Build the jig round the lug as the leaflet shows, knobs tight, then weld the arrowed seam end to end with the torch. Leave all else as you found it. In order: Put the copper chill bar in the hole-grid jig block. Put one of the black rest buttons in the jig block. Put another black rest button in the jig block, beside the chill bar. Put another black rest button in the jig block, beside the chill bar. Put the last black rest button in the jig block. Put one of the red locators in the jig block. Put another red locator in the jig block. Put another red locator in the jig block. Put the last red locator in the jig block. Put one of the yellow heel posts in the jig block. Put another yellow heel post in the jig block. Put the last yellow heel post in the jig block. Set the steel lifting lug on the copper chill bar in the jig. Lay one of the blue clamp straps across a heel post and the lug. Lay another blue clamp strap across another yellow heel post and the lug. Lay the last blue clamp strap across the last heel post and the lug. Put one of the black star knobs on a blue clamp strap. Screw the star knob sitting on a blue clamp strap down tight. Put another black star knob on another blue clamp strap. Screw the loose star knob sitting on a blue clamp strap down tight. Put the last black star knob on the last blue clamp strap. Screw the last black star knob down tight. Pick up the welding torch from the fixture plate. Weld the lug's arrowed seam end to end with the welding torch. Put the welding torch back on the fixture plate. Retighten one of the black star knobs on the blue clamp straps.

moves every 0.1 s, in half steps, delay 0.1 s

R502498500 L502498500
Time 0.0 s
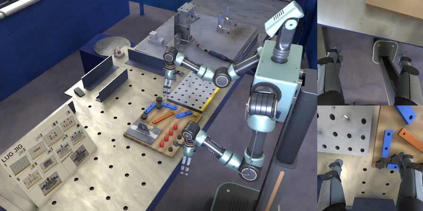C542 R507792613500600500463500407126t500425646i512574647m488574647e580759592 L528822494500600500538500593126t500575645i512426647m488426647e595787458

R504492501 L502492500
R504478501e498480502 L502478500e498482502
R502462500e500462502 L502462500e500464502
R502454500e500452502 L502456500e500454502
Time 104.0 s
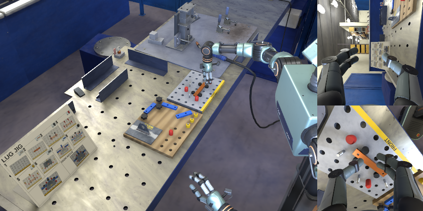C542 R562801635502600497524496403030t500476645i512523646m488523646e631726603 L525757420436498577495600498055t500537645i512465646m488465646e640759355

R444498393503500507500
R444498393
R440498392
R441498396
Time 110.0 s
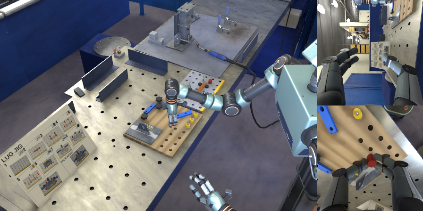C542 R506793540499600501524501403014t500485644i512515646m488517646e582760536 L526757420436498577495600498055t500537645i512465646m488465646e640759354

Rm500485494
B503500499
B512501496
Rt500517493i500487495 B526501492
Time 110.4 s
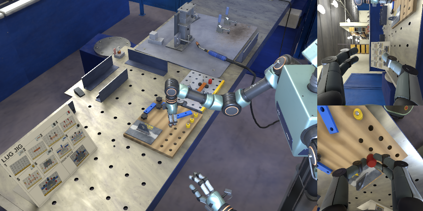C542 R506792541499600501523501403014t500485644i512515646m488517646e581760536 L525756421436498577495600498055t500537645i512465646m488465646e638759354

B539502488
R488504500 B549502485
B554503483
Rt500516493m500486494 B553502483
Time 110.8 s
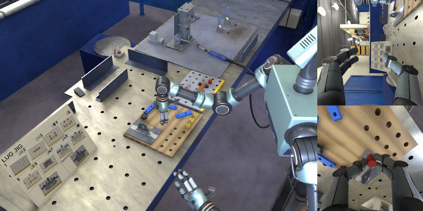C542 R489793546499600501520501402014t500485645i512515646m488517646e565759539 L503757425440498580495600498055t500537645i512465646m488465646e614759355

Ri500488495 B548502484
Rt500515493 B538501488
Rm500486495 B524501492
B510501496
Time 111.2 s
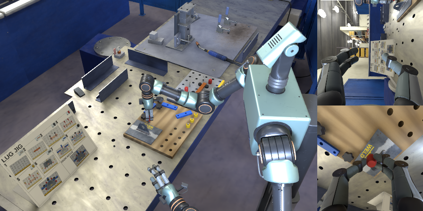C542 R474793552499600501516501401014t500485645i512515646m488517646e552760542 L484757431443499582495600499055t500537645i512465646m488465646e594758355

hold
hold
hold
hold
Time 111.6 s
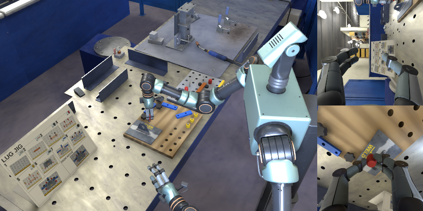C542 R477792552499600501516501401014t500485645i512515646m488517646e551760542 L486756431443498582495600499055t500537645i512465646m488465646e593758355

hold
hold
hold
hold
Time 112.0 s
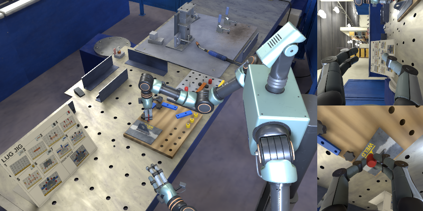C542 R475793552499600501516501401014t500485645i512515646m488517646e551760542 L484757431443498582495600499055t500537645i512465646m488465646e593759356

hold
hold
hold
hold
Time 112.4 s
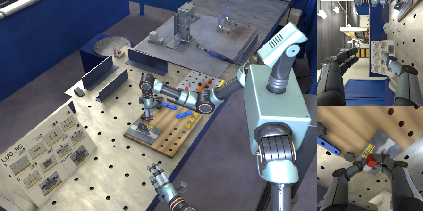C542 R476793552499600501516501401014t500485645i512515646m488517646e551760542 L485757431443498582495600499055t500537645i512465646m488465646e593759356

hold
hold
hold
hold
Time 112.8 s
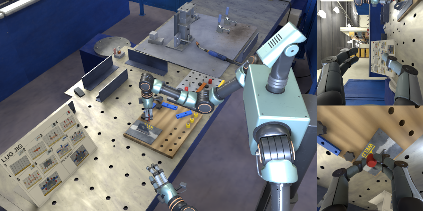C542 R475793552499600501516501401014t500485645i512515646m488517646e551760542 L485757431443498582495600499055t500537645i512465646m488465646e593759356

R515490517500500510500
R529484538498500520500
R548482567496498518500
R560486589495498507500
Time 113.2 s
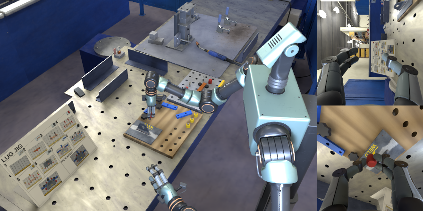C542 R480791559489599500516502401014t500485645i512515646m488517646e560764550 L484757431443498582495600499055t500537645i512465646m488465646e593759356

R565492601496498499500
R565496601501498494500
R565498601504498489500
R566498599503498486500
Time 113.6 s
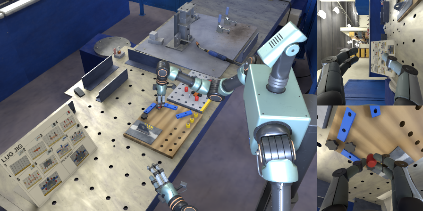C542 R494790580493600500518501402014t500485645i512515646m488517646e572761571 L485757431443498582495600498055t500537645i512465646m488465646e593759356

R566496599500496488500
R569496602502496490500t500515494m500485494
R569498602501498494500
R569498602
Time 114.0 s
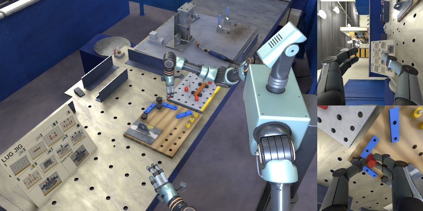C542 R508790601500600501520501402014t500485645i512515646m488516646e585751588 L485757431443498582495600499055t500537645i512465646m488465646e593759356

R567498601500498500500
R568496599
R566496597498498498500
R566496597499498496500
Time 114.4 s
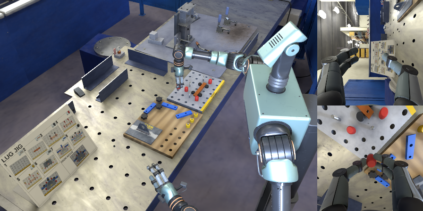C542 R523790622500600500521500402014t500485645i512515646m488516646e599734601 L485757431443498582495600498055t500537645i512465646m488465646e593759356

R566496599498498491500
R566498599496498489500t500515494i500489496m500486494
R564508596493498495500
R565522595494498501500
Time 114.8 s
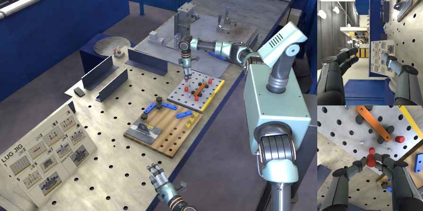C542 R536791643506600496522495403014t500485645i512515646m488516646e601726605 L485757431443498582495600498055t500537645i512465646m488465646e593759356

R557544581501498504500
R547560560507498507500
R530560535509498506500
R514548513509500504500
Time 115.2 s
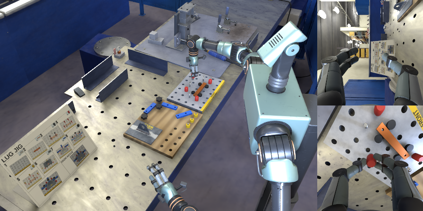C542 R546802657501600498524497403014t500484645i512515646m488516646e602728604 L485757431443498582495600498055t500537645i512465646m488465646e593759356

R502526500505500503500
hold
hold
hold
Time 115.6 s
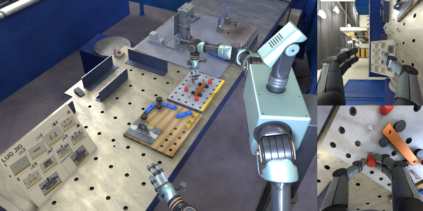C542 R546806657500600500524500403014t500484645i512515646m488516646e602730603 L485757431443498582495600498055t500537645i512465646m488465646e593759356

hold
hold
R503496496
R503494495
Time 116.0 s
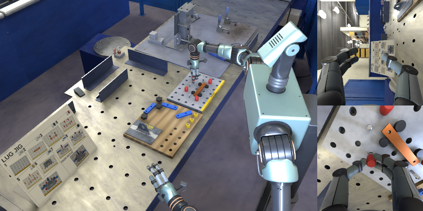C542 R546806657500600500524500403014t500484645i512515646m488516646e602730603 L485757431443498582495600498055t500537645i512465646m488465646e593759356

hold
hold
hold
hold
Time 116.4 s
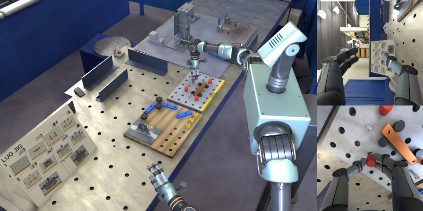C542 R546806657500600500524500403014t500484645i512515646m488516646e602729603 L485757431443498582495600498055t500537645i512465646m488465646e593759356

hold
hold
hold
R502498500500500502500
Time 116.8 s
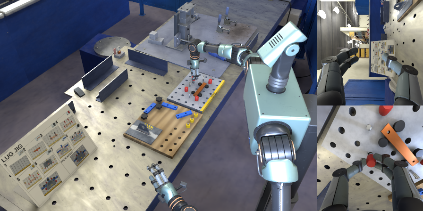C542 R546806657500600500524500403014t500484645i512515646m488516646e602729603 L485757431443498582495600498055t500537645i512465646m488465646e593759356

R502500500
R502504498
R502506498
R502506498
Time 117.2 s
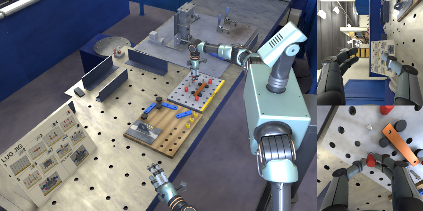C542 R546807657499600500524500403014t500484645i512515646m488516646e602730603 L485757431443498582495600498055t500537645i512465646m488465646e593759356

R503506496
R503508496
R502508498
R500508498
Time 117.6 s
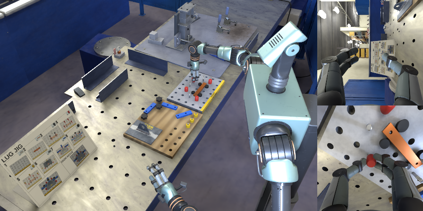C542 R546809657499600499524500403014t500484645i512515646m488516646e601732602 L485757431443498582495600498055t500537645i512465646m488465646e593759356

R500506498
R503506496
R503506496
R502508498
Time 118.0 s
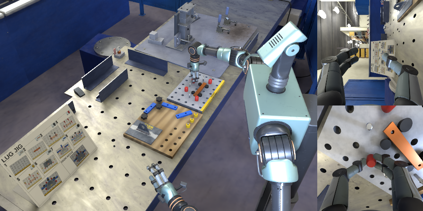C542 R546812657500600500524500403014t500484645i512515646m488516646e600734601 L485757431443498582495600498055t500537645i512465646m488465646e593759356

R500506498
R502496498
hold
hold
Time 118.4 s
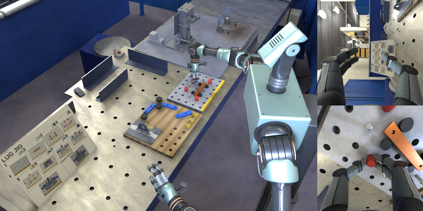C542 R546812657499600500524500403014t500484645i512515646m488516646e600734601 L485757431443498582495600498055t500537645i512465646m488465646e593759356

hold
hold
hold
Rt500514494i500490497m500487495
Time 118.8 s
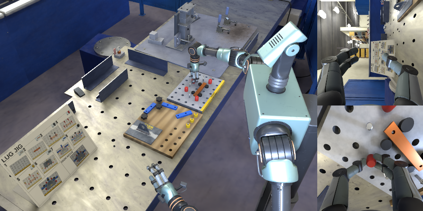C542 R546812657499600500524500403014t500484645i512515646m488516646e600734601 L485757431443498582495600499055t500537645i512465646m488465646e593759356

Rt500507498i500495499m500494498
Rt500499500i500501500m500501500
Rt500498500i500502500m500502500
Rt500497500i500503500m500503500
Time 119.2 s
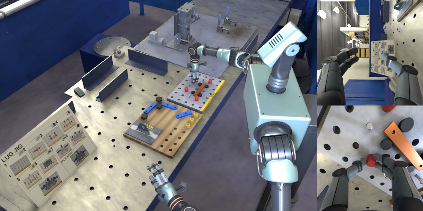C542 R546812657499600500524500403018t500483646i512517646m488518646e600734601 L485757431443498582495600498055t500537645i512465646m488465646e593759356

Rt500497500i500504500m500503500
Rt500494500i500505500m500505500
hold
Rm500502500
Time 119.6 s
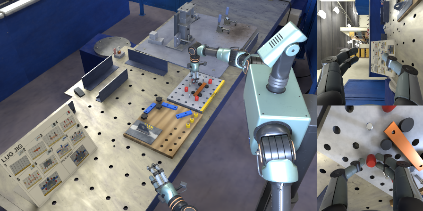C542 R546812657499600500524500403027t500477646i512521646m488522646e600734601 L485757431443498582495600498055t500537645i512465646m488465646e593759356

hold
hold
R501496496
hold
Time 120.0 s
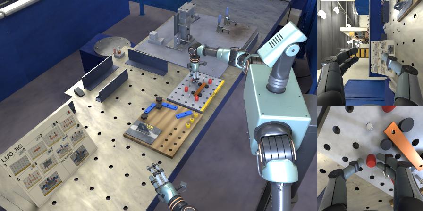C542 R546812657499600500524500403029t500476646i512522646m488523646e600734601 L485757431443498582495600498055t500537645i512465646m488465646e593759356

R502484498
R502466498
R501454486497500495500
R499452463495498487500
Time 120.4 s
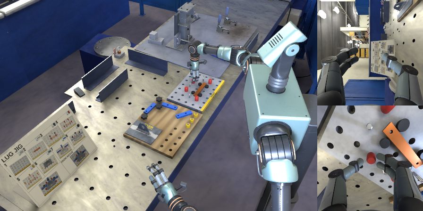C542 R546806656501600499524499403029t500476646i512522646m488523646e602730603 L485757431443498582495600498055t500537645i512465646m488465646e593759356

R495460434493496482500
R492476407493494482500
R492490386497494485500
R493496380503494486500
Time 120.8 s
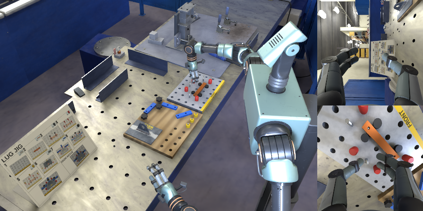C542 R544801639513599496527493404029t500476646i512522646m488523646e605727604 L485757431443498582495600498055t500537645i512465646m488465646e593759356

R494498378504494489500
R493498380503494495500
R493498382502494500500
R493498382501494504500
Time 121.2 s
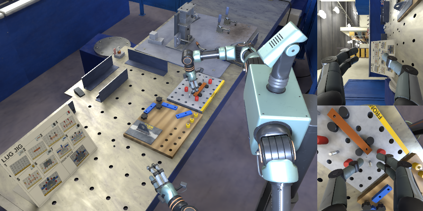C542 R542801614518598500531495405029t500476646i512522646m488523646e609726604 L485757431443498582495600499055t500537645i512465646m488465646e593759356

R493498380500494510500
R493498382497494514500
R495498381497494514500
R495498383497494514500
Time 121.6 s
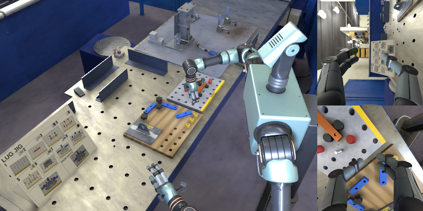C542 R540801590510599501536498407029t500476646i512522646m488523646e612731602 L485757431443498582495600499055t500537645i512465646m488465646e593759356

R493502382497494514500
R494510389497494514500
R496520418498496510500
R498530447499496506500
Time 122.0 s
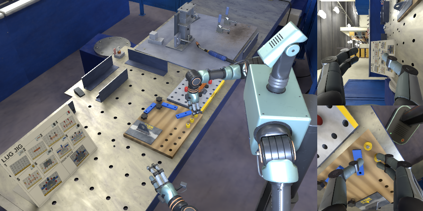C542 R538804568501600500540500408029t500476646i512522646m488523646e614753587 L485757431443498582495600499055t500537645i512465646m488465646e593759356

R500528478
hold
hold
hold
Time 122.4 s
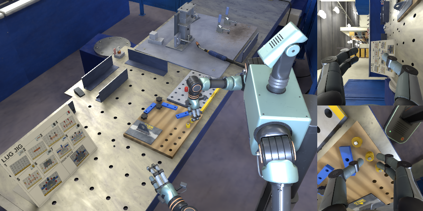C542 R537807565500600500541500409029t500476646i512522646m488523646e614759581 L485757431443498582495600499055t500537645i512465646m488465646e593759356

hold
R502498498
R502500498
R502506500
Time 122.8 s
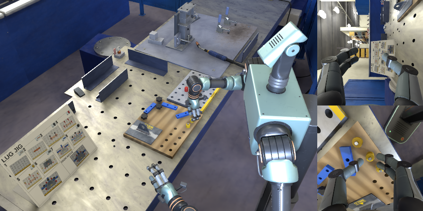C542 R537807565500600500541500409029t500476646i512522646m488523646e614759581 L485757431443498582495600499055t500537645i512465646m488465646e593759356

R502514502
R500518500
R500520500
R502518500
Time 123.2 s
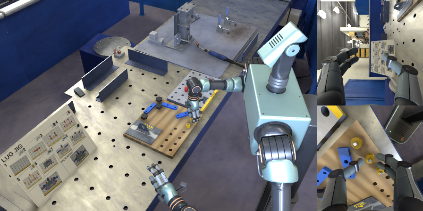C542 R537811565500600500540500409029t500476646i512522646m488523646e615762578 L485757431443498582495600499055t500537645i512465646m488465646e593759356

R502516500
R502510500
hold
hold
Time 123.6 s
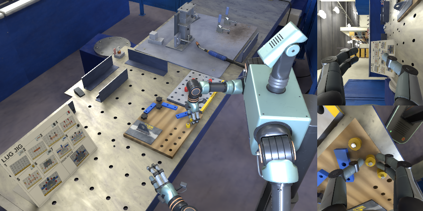C542 R537814565500600500541500409029t500476646i512522646m488523646e615763577 L485757431443498582495600499055t500537645i512465646m488465646e593759356

hold
hold
hold
R504500501
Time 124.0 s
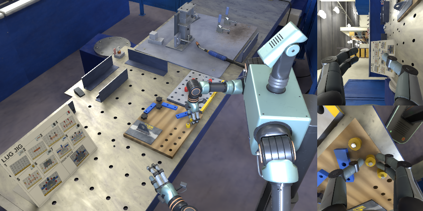C542 R537814565500600500541500409029t500476646i512522646m488523646e615763577 L485757431443498582495600499055t500537645i512465646m488465646e593759356

hold
hold
Rt500501500
Rt500505500i500496501m500496501
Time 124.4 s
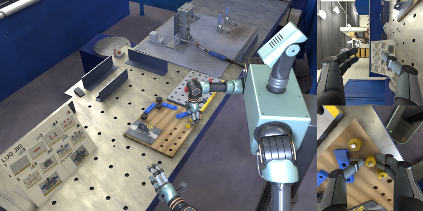C542 R537814565500600500541500409029t500476646i512522646m488523646e616763577 L485757431443498582495600499055t500537645i512465646m488465646e593759356

hold
Rt500505500i500496500m500496500
Rt500505500i500494500m500494500
R502498500t500503499i500497499m500497499
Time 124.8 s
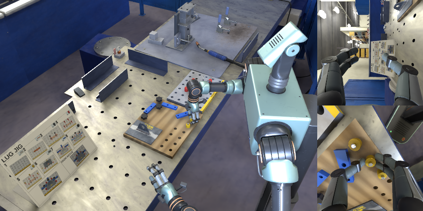C542 R537814565500600500541500409020t500481646i512518647m488518647e616763577 L485757431443498582495600499055t500537645i512465646m488465646e593759356

Rt500511496i500491497m500492497
Rt500518491i500486494m500486494
Rt500519491i500485494m500485494
R502486500t500519491i500485494m500485494
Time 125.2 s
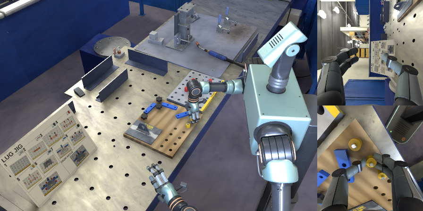C542 R537814565500600500541500409014t500485644i512515646m488516646e616763577 L485757431443498582495600499055t500537645i512465646m488465646e593759356

R502468500i500484494m500484494
R502462500t500519491
R502472500m500484494
R500476510
